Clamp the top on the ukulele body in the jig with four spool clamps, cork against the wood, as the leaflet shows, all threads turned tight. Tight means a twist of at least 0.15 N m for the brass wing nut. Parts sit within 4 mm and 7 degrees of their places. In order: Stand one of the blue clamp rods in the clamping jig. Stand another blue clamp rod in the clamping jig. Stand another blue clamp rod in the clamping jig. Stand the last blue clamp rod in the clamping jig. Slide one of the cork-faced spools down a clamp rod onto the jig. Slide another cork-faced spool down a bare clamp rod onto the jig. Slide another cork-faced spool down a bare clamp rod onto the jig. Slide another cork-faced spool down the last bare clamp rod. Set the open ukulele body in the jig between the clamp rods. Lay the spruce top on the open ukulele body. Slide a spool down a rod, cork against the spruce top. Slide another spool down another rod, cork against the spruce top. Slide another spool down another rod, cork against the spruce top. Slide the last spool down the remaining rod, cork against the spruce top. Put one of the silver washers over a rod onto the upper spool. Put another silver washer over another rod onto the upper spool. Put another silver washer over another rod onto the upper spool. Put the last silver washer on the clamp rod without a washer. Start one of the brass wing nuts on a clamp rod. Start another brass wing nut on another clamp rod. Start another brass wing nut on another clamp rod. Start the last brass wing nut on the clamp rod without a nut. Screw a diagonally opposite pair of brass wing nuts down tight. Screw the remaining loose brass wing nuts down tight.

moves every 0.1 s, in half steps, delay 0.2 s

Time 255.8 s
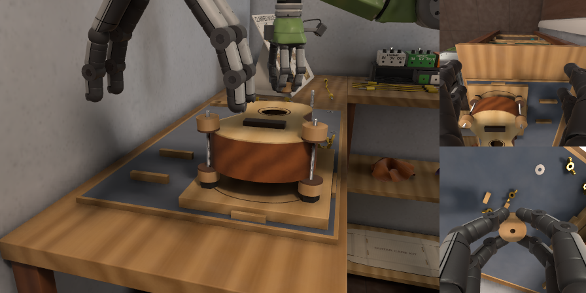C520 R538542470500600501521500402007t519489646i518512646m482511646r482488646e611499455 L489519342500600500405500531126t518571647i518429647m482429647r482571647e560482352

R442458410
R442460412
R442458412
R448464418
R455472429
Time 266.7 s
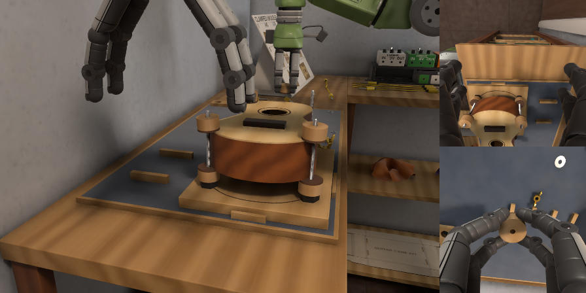C520 R542546483500600501487501401006t519489646i518512646m482511646r482488646e613503458 L489519342500600500405500531126t518571647i518429647m482429647r482571647e560482352

R498464397498496499500
R498464397498496499500
R499464399498496501500
R497464400498496501500
R499464399498496501500
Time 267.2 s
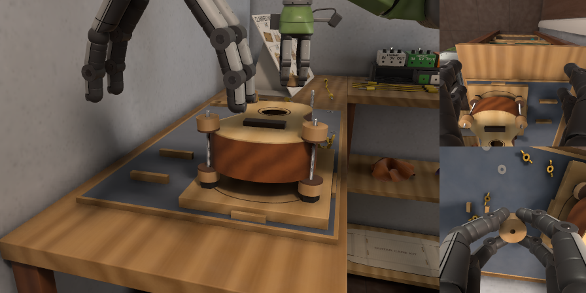C520 R541537456500600501491501400006t519489646i518512646m482511646r482488646e614499453 L489519342500600500405500531126t518571647i518429647m482429647r482571647e560482352

R499464399498496499500
R499468407498496499500
R499476424
R501486448498498501500
R502494477
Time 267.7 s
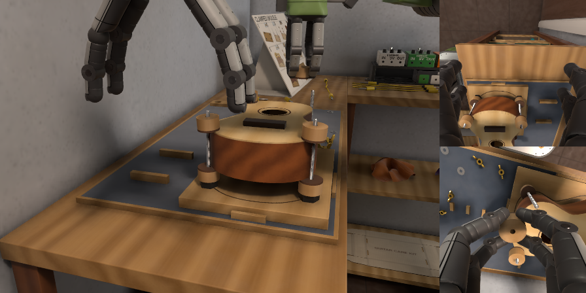C520 R540528430500600501494501400006t519489646i518512646m482511646r482488646e609493447 L489519342500600500405500531126t518571647i518429647m482429647r482571647e560482352

hold
hold
Rt498508496i501488495m501489495r501511495
R502498501i501488495m501489495r501511495
R508506500i501488495m501489495r501511495
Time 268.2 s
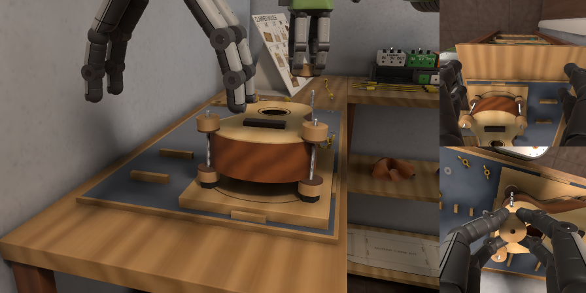C520 R539526423500600500495500400006t519489646i518512646m482511646r482488646e608491445 L489519342500600500405500531126t518571647i518429647m482429647r482571647e560482352

R521522501t499508497i501488496m501489496r501511496e522512505
R527530501i501488496m501489496r501511496e527514508
R519526503501500502500i501488495m501489495r501511496e520512505
R509516502i501489495m501489496r501511496
R504508501i501489494m501489495r501511495
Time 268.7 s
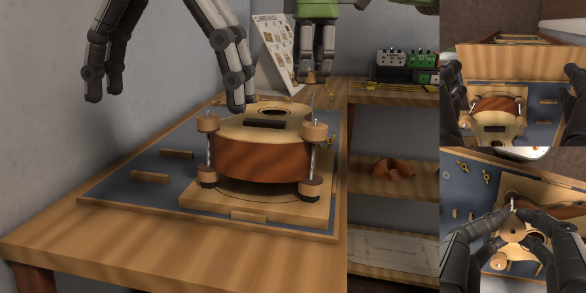C520 R542530423500600500495500400006t519489646i518512646m482511646r482488646e611493446 L489519342500600500405500531126t518571647i518429647m482429647r482571647e560482352

Ri501489495m501489495r501511495
Ri501489495m501489495r501511495
Ri501489495m501489495r501511495
R502498501i501489495m501489495r501511495
Ri501489496m501489496r501511496
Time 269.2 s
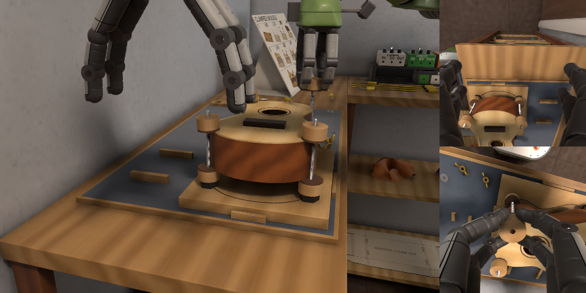C520 R543532423500600500495500400006t519489646i518512646m482511646r482488646e613495446 L489519342500600500405500531126t518571647i518429647m482429647r482571647e560482352

R502502501i501489496m501489496r501511496
R502508501i502489496m502489496r502511496e501498502
R502508501i502488495m502489495r502511495e502498501
R502504501i502488495m502489495r502511495e500500500
Ri502488495m502489495r502511495e498500501
Ri502488495m502489495r502511495
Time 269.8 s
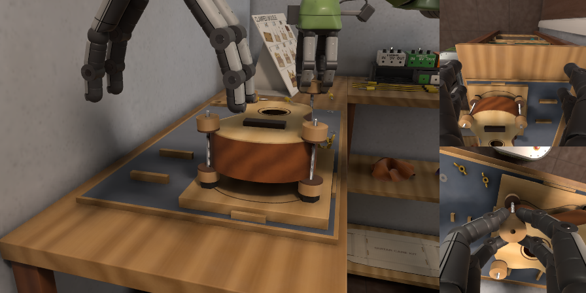C520 R543534423500600500495500400007t519489646i518512646m482511646r482489646e613494446 L489519342500600500405500531126t518571647i518429647m482429647r482571647e560482352

Rt499508496i502488495m502489495r502511495
R502508501i502488495m502489495r502511495
R502522501i502488495m502489496r502511496
R502530501i502488495m502489496r502511496
R502526501i502488495m502489496r502511496
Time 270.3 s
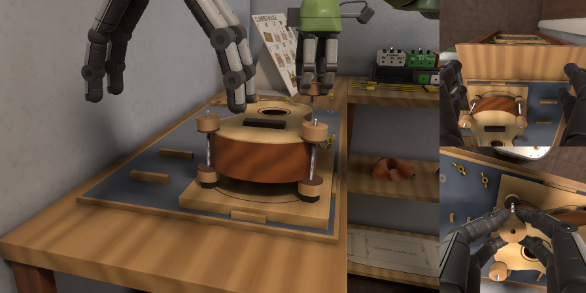C520 R543535423500600500495500400006t519489646i518512646m482511646r482489646e613495446 L489519342500600500405500531126t518571647i518429647m482429647r482571647e560482352

R502516501i502488495m502489495r502511496
R502506501i502488495m502489495r502511496
Ri502488495m502489495r502511495
Ri502488495m502489495r502511495
Ri502488495m502489495r502511495
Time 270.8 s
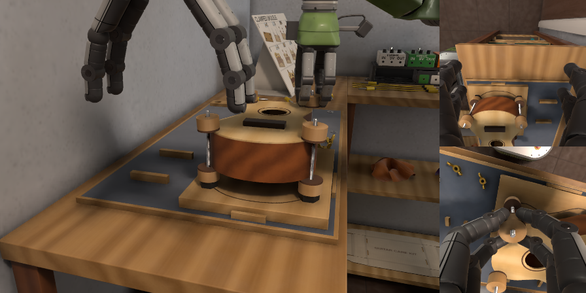C520 R543540423500600500495500400006t519489646i518512646m482511646r482489646e614498447 L489519342500600500405500531126t518571647i518429647m482429647r482571647e560482352

Rt499505498i502492497m502492497r502507497
Rt499490504i501509504m501509504r501491504
Rt499469507i501536506m501530506r501464506
Rt500447503i500553503m500548504r500447503
Rt500454499m500550500r500446499
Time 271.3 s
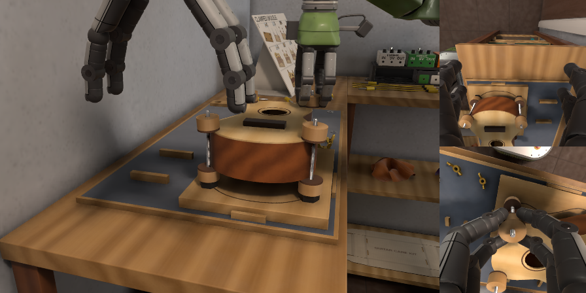C520 R543540423499600500495500400014t518485648i518515648m482514647r482486647e614498447 L489519342500600500405500531126t518571647i518429647m482429647r482571647e560482352

R504508501499500498500t500468495i500533495m500537499r500463495
Rt500484495i500518495m500530494r500482495
Rt500491497m500524492
Rt500495498m500520492
Rm500509497
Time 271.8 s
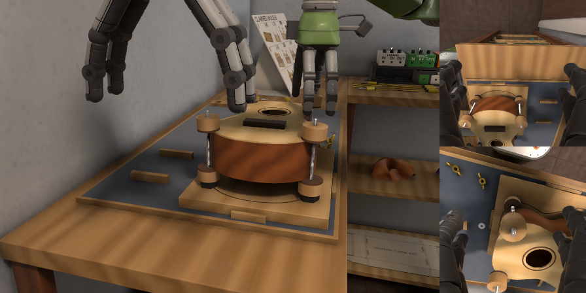C520 R543540423500600499495499400126t518428648i518571648m482567649r482428647e614498447 L489519342500600500405500531126t518571647i518429647m482429647r482571647e560482352

Rm500498502
R503492503t500510500i500494500m500487503r500506500
R503482505t500514501i500489500m500482503r500511500
R504476507t500512500i500488500r500512500
R504474507t500508500i500489500m500488500r500511500
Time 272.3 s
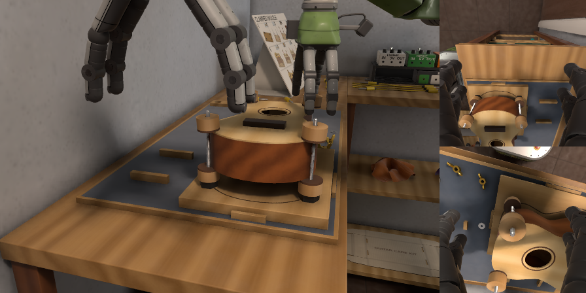C520 R543539423500600500495500400124t518430647i518571647m482573646r482429647e614498447 L489519342500600500405500531126t518571647i518429647m482429647r482571647e561482352

R506476517500502500500t500505500i500489500m500489500r500511500
R509480533501504502500t500505500i500489500m500489500r500511500
R513484544501506502500t500505500i500489500m500489500r500511500
R514484548501506502500t500506500i500489499m500489499r500511499
R514492548501506502500t500507499i500489494m500489495r500511494
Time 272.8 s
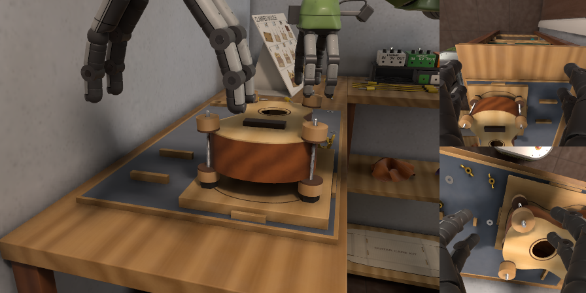C520 R544533428499600500493500400093t518443647i518553647m482553647r482447647e615495448 L489519342500600500405500531126t518571647i518429647m482429647r482571647e560482352

R514502546501506502500t500508500i500488490m500488490r500512490e525492510 Le498502501
R513508544501506502500t500509498i500487485m500487485r500513485
R512510545501506504500t500509495i500489489m500489488r500511489
R512518540501508504500t500509492i500490493m500490493r500510493
R511528536502508501500t500509489i500490498m500490498r500510498
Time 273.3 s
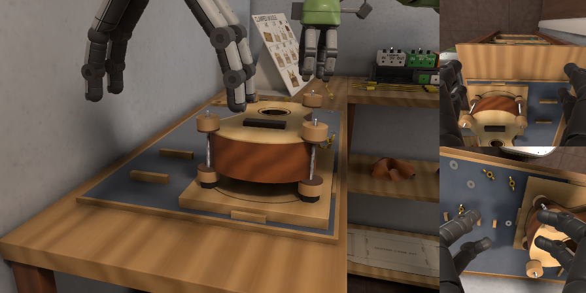C520 R548533440497600500488499401062t518455646i518533635m482533635r482467635e622493451 L489519342500600500405500531126t518571647i518429647m482429647r482571647e560482352

R510536532502506501500t500511488i500494499m500494499r500506499
R508538531501506502500t500510492i500495500m500495500r500505500
R510538530501506504500t500508496i500497500m500497500r500503500
R510538530501508504500t500506499
R509540529501508504500t500505500
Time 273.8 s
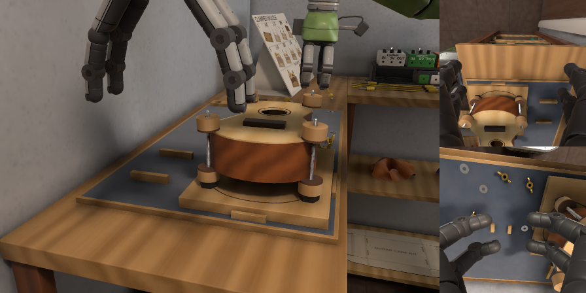C520 R550541449495600501482500402035t518471631i518523631m482523631r482477631e627498452 L489519342500600500405500531126t518571647i518429647m482429647r482571647e560482352

R509540529501506502500t500504500
R509538529501506502500t500505499i500496498m500496498r500504498
R509538529501508504500t500502500i500500499m500499500r500500499
R509540529501508504500i500501500m500501500r500499500
R510540530501506504500i500502501m500502501r500498501
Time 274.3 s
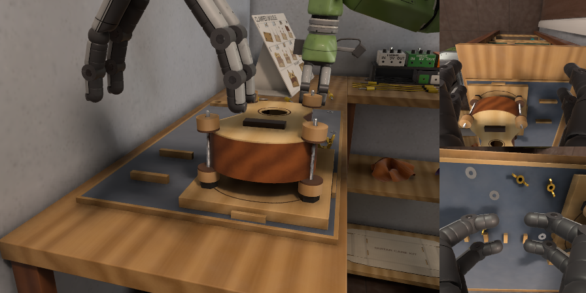C520 R552552456493600501475500403025t518479630i518520630m482520630r482480630e632503452 L489519342500600500405500531126t518571647i518429647m482429647r482571647e560482352

R508538525501506502500
R507532519
R505528513502502501500
R505528511
R504522507501502502500
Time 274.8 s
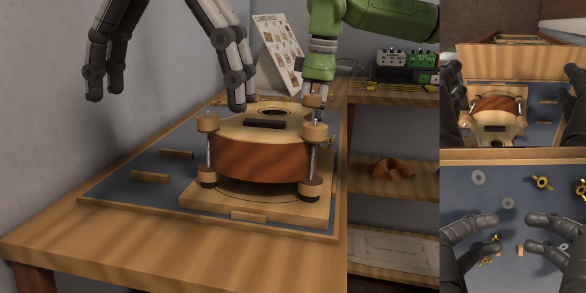C520 R553562463491600502470500404026t518479631i518521630m482521631r482479630e635506451 L489519342500600500405500531126t518571647i518429647m482429647r482571647e560482352

hold
R502502501
hold
hold
R502516501
R502532501
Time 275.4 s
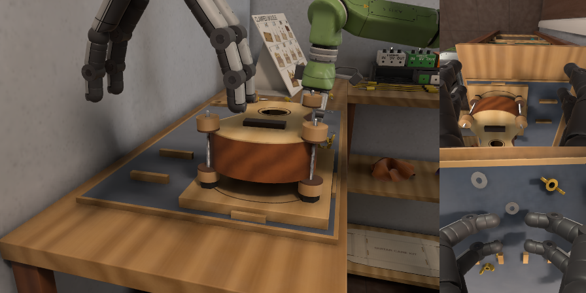C520 R554566464490599503469500405026t518479631i518521630m482521631r482479630e636507451 L489519342500600500405500531126t518571647i518429647m482429647r482571647e560482352

R502530499
R500518500500500500500
R502508501
hold
hold
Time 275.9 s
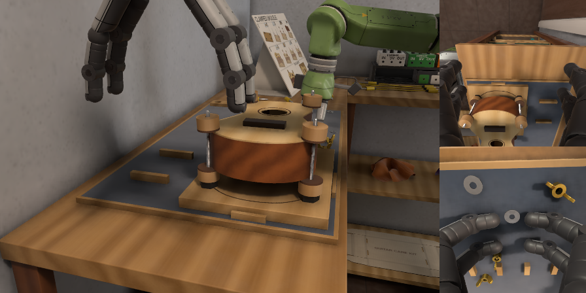C520 R554571464491600503469500405026t518479631i518521630m482521631r482479630e636508451 L489519342500600500405500531126t518571647i518429647m482429647r482571647e560482352

Rt500505500i500495500m500495500r500505500
hold
Rt500505500m500495500r500505500
Rt500503500i500496500m500495500r500505500
Ri500496500m500495500r500505500
R502500499t500502500i500496500m500495500r500505500
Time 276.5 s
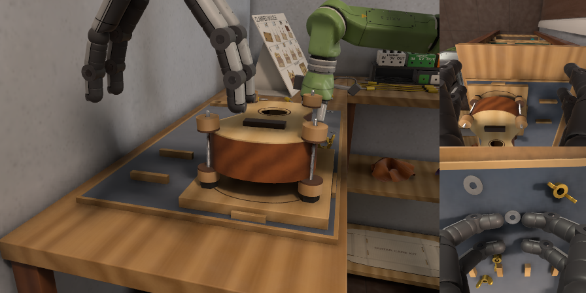C520 R554571464491600503469500405018t518484630i518517630m482517631r482483630e636508451 L489519342500600500405500531126t518571647i518429647m482429647r482571647e560482352

Rt500503501i500496501m500495500r500505500
Rt500503501i500496501m500495500r500505500
Rt500504500i500495500m500495500r500505500
Rt500499500i500500499m500495500r500505500
Rt500501499i500498499m500499499r500501499
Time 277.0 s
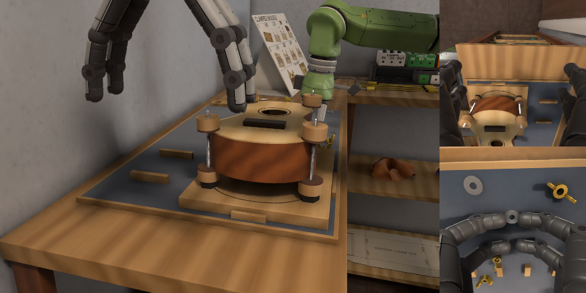C520 R554571464491600503470500405011t518486631i518513631m482509631r482491631e636508451 L489519342500600500405500531126t518571647i518429647m482429647r482571647e560482352

Rt500503498i500495497m500497498r500503498
Ri500494498m500496497r500504497
Rt500504498i500493497
hold
R502496501m500496498
R502490501
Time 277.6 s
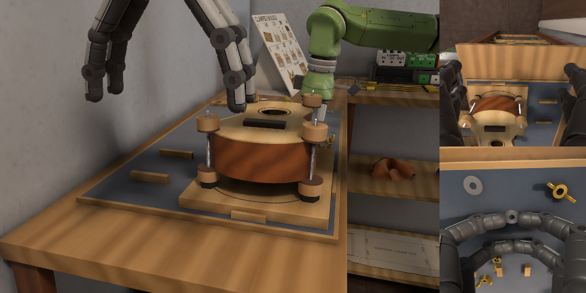C520 R554571464491600503470500405011t518486630i518513631m482506630r482494630e636508451 L489519342500600500405500531126t518571647i518429647m482429647r482571647e560482352

R500484500
R500474500
R501462498
R490450486500498500500
R470440464500494500500
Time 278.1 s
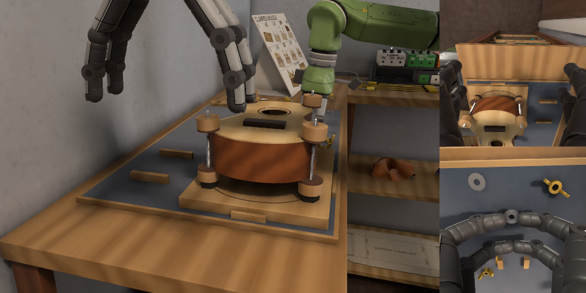C520 R554567464491600503469500405011t518486631i518513631m482506630r482494630e636507451 L489519342500600500405500531126t518571647i518429647m482429647r482571647e560482352

R457436445500490500500
R450434436500488500500
R449432437500488500500
R449432437498488501500
R449436432498488501500
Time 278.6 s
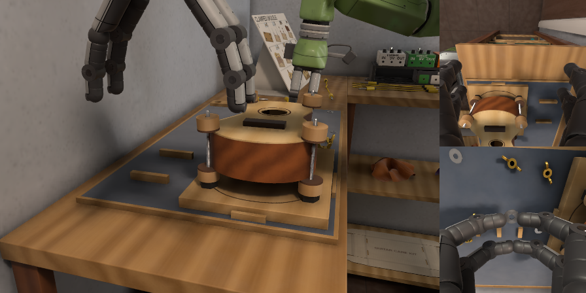C520 R544551452490599503476500403011t518486631i518513631m482506630r482494630e627505452 L489519342500600500405500531126t518571647i518429647m482429647r482571647e560482352

R447444429500490500500
R442456428500490500500
R439464425498488501500
R438474421498488501500
R438480419498488501500
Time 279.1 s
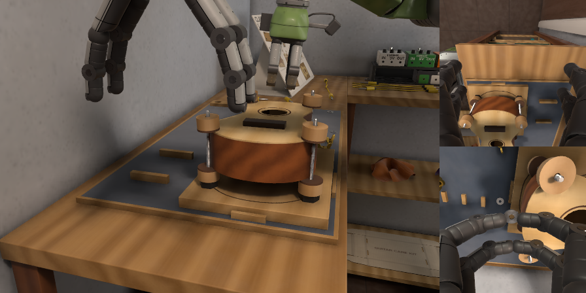C520 R529537434490600502486501401011t518486631i518513631m482506630r482494630e609498448 L489519342500600500405500531126t518571647i518429647m482429647r482571647e560482352

R436484420498488501500
R436488420499488502500
R436490420499488502500
R436492421499490502500
R436492420499490502500
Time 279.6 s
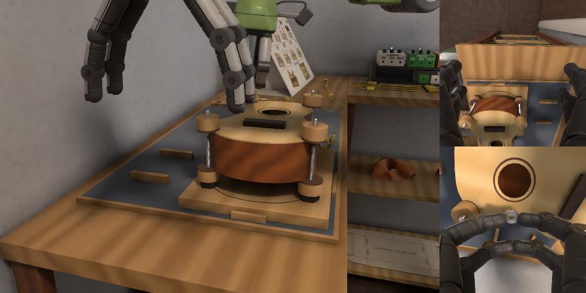C520 R511533412491600501497501400011t518486631i518513631m482506630r482494630e589491438 L489519342500600500405500531126t518571647i518429647m482429647r482571647e561482352

R436492420499488502500
R442492426499490502500
R451498438497492503500
R469502460497494503500
R487500483
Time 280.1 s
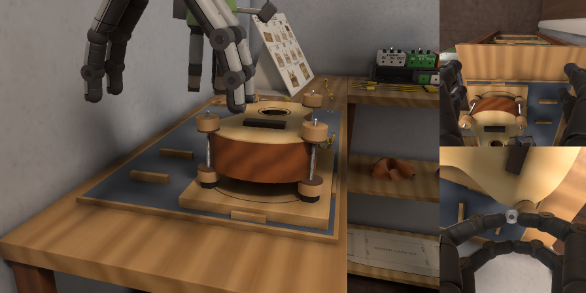C520 R494531391491600501507501400011t518486631i518513631m482506630r482494630e571479425 L489519342500600500405500531126t518571647i518429647m482429647r482571647e561482353

hold
R503500505
hold
hold
R502510501
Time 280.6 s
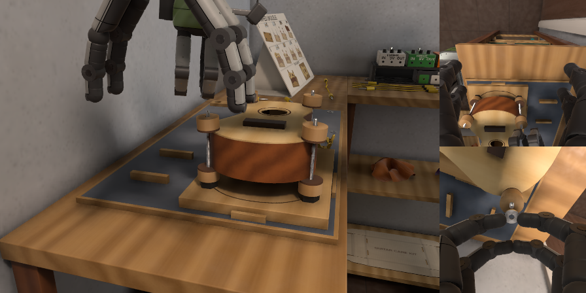C520 R491531388490600499509500400011t518486631i518513631m482506630r482494630e567474422 L489519342500600500405500531126t518571647i518429647m482429647r482571647e561482353

R504518501
R506520500502500499500
R506516500
R504510501
hold
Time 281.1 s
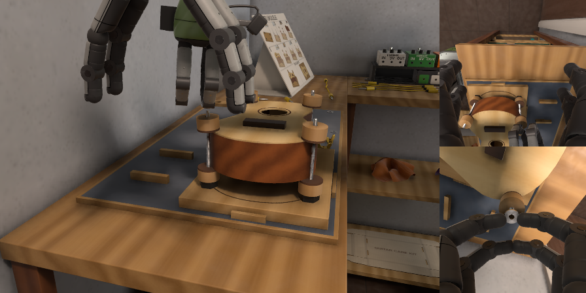C520 R492535387490600500508501400011t518486631i518513631m482506630r482494630e567476422 L489519342500600500405500531126t518571647i518429647m482429647r482571647e561482353

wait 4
R503498503
hold
hold
hold
R504498501499500502500
R504500501
R505506503
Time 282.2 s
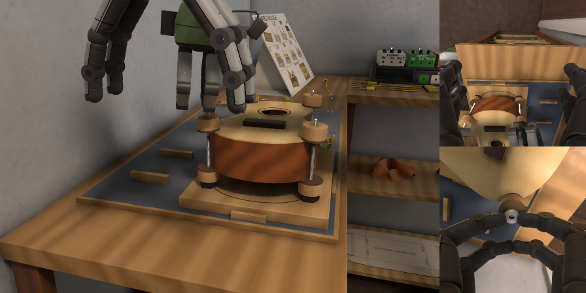C520 R492536388490600500509501400011t518486631i518513631m482506630r482494630e568476422 L489519342500600500405500531126t518571647i518429647m482429647r482571647e561482353

R502508501
R502508501
hold
hold
hold
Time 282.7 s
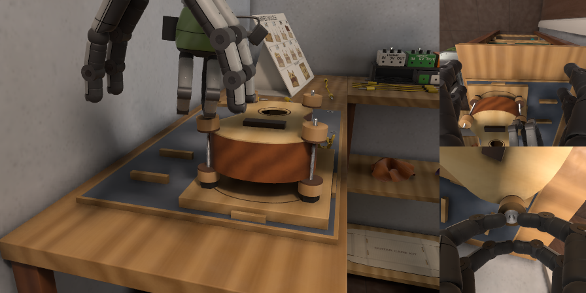C520 R492538388489599500508500400011t518486631i518513631m482506630r482494630e568477422 L489519342500600500405500531126t518571647i518429647m482429647r482571647e561482353

R504500501t500502499i500497499m500498499r500502499
R504504501500502500500t500501500i500499500m500499500r500501500
Rt500499500i500501500m500501500r500499500
R502500501500498500500t500498500i500502500m500502500r500498500
R503498503t500497500i500503500m500503500r500497500
R503492505t500496500i500504500m500503500r500497500
R511476512t500491500i500509500m500512500r500488500
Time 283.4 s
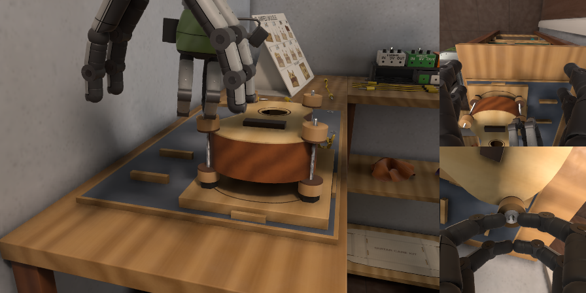C520 R492539387490599500508500400011t518486630i518513631m482507630r482492630e568477422 L489519342500600500405500531126t518571647i518429647m482429647r482571647e561482353

R523464523t500494500i500507500m500512500
R546474550t500498500i500504500
R567490574r500495501
R580500587
R581500589
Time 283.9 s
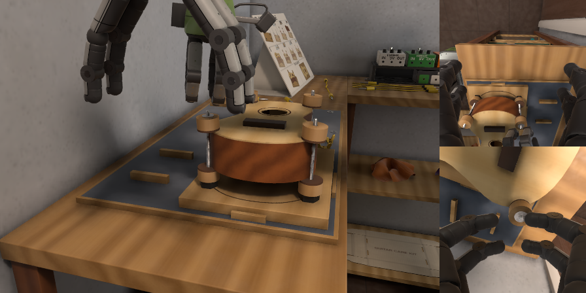C520 R496533393489599499509500400028t518478631i518521631m482519630r482481630e573482426 L489519341500600500405500531126t518571647i518429647m482429647r482571647e561482353

R578502587
R578504585
R578504585
R578502587
R578502587
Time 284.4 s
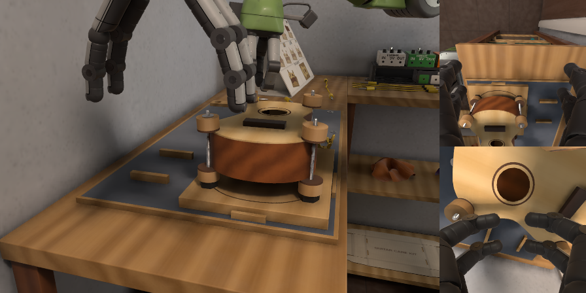C520 R516533415488599499509500400026t518479631i518521631m482521630r482479631e593494440 L489519342500600500405500531126t518571647i518429647m482429647r482571647e561482352

R578506587
R578522585
R572538580
R569554575
R567562574
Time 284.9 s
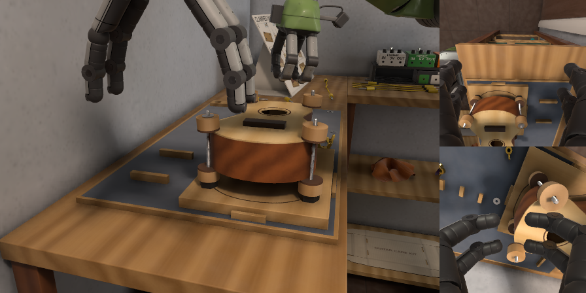C520 R536535437489599499509500400026t518479631i518521631m482521630r482479631e615499450 L489519342500600500405500531126t518571647i518429647m482429647r482571647e560482352

R564566572
R564566570
R566566570
R563564566
R551562555500500500500
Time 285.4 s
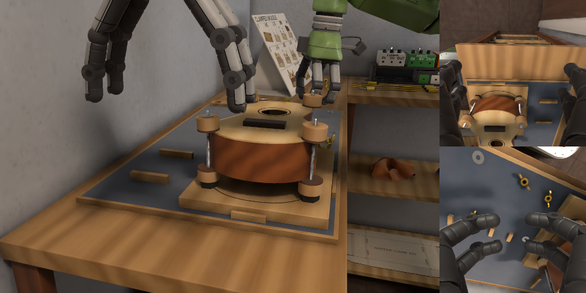C520 R553551456489599499509500400026t518479631i518521631m482521630r482479631e636505452 L489519342500600500405500531126t518571647i518429647m482429647r482571647e560482352

R537556540
R521534519
R508512506
hold
hold
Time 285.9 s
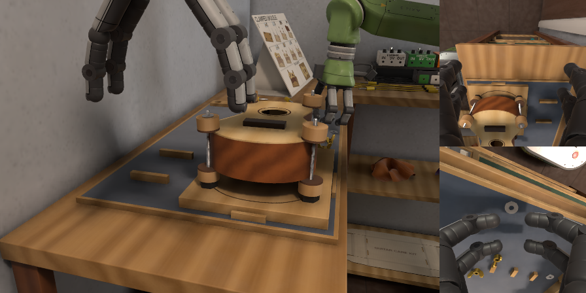C520 R565566468489599498509499400026t518479631i518521631m482521630r482479631e645506447 L489519342500600500405500531126t518571647i518429647m482429647r482571647e560482352

hold
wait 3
R500500500
hold
hold
hold
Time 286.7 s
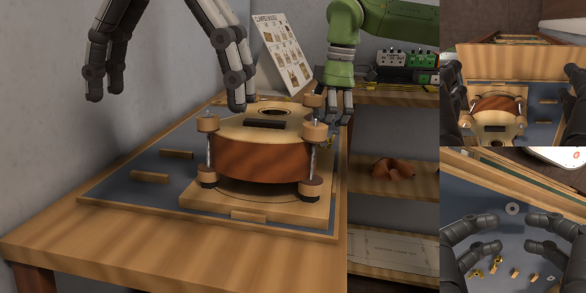C520 R565566468490599499509500400026t518479631i518521631m482521630r482479631e645506447 L489519342500600500405500531126t518571647i518429647m482429647r482571647e560482352

R504516499
R504530499
R502528499499502498500
R501518502
hold
hold
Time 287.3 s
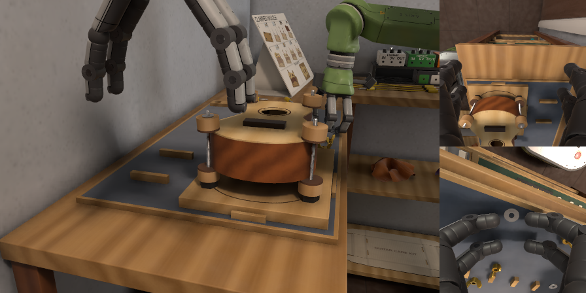C520 R565570468490600499509500400026t518479631i518521631m482521630r482479631e645507447 L489519342500600500405500531126t518571647i518429647m482429647r482571647e560482352

Rt500504500i500497500m500498500r500503499
Rt500506500i500495500m500495500r500505499
Rr500505500
Ri500495500m500495500r500505500
Rt500502500i500496500m500495500r500504500
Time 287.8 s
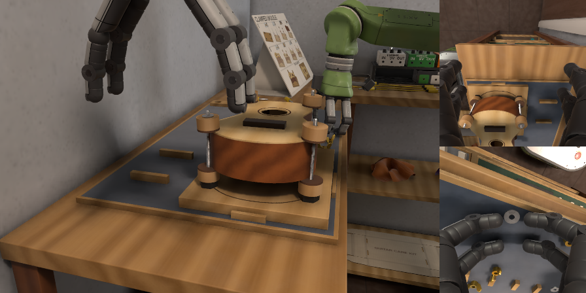C520 R565571468491600499508499400020t518483630i518519630m482518630r482482630e645508448 L489519342500600500405500531126t518571647i518429647m482429647r482571647e560482352

Ri500496500m500495500r500505500
R504502499t500502500i500496500m500495500r500505500
Rt500503500i500496500m500495500r500505500
Rt500500501i500499501m500495500r500505500
Rt500498501i500501501m500495500r500505500
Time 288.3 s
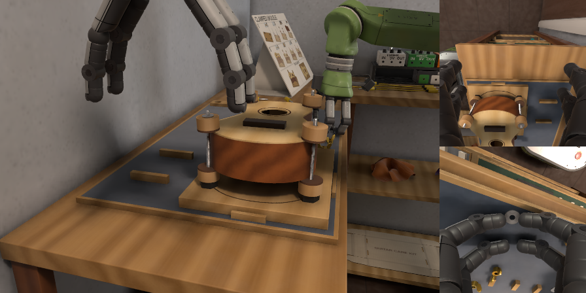C520 R565571468490600499508500400012t518486630i518514630m482511630r482489630e645508448 L489519342500600500405500531126t518571647i518429647m482429647r482571647e560482352

Rm500495500r500505500
Rt500501500i500498499m500499499r500501499
Rt500504499i500495498m500496497r500504497
Ri500494498m500496497
Rt500504499
R502498499r500504498
R502494499
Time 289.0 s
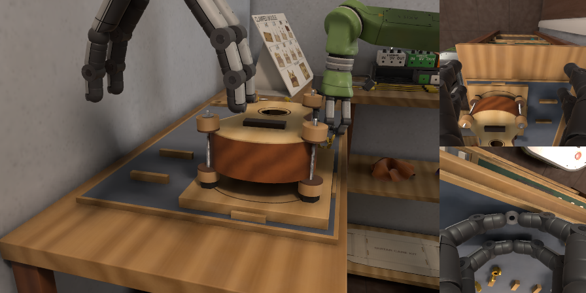C520 R565571468491600499508500400011t518486630i518513630m482506630r482494630e645507448 L489519342500600500405500531126t518571647i518429647m482429647r482571647e560482352

R502488501
R502480501
R501466498
R498454492
R488444468500496500500
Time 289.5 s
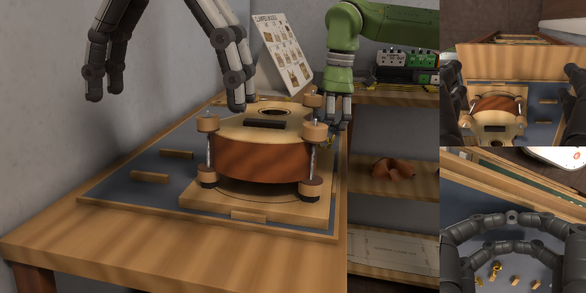C520 R565568468490600499508500400011t518486631i518513631m482506630r482494630e645507447 L489519342500600500405500531126t518571647i518429647m482429647r482571647e560482352

R479440441500494500500
R472436425500492500500
R471434421500492500500
R471432421498492501500
R471434421498492501500
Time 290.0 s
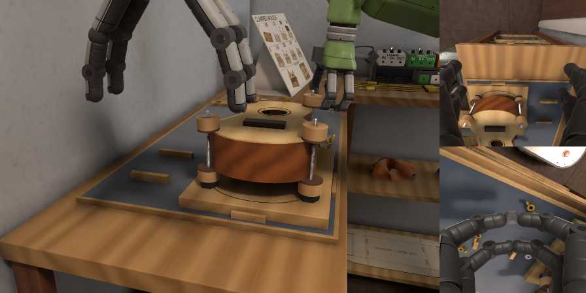C520 R560553455490600499513500401011t518486631i518513631m482506630r482494630e643505451 L489519342500600500405500531126t518571647i518429647m482429647r482571647e560482352

R469436419498492501500
R468440415498492501500
R467452411498492499500
R465466406500492500500
R465480404500492500500
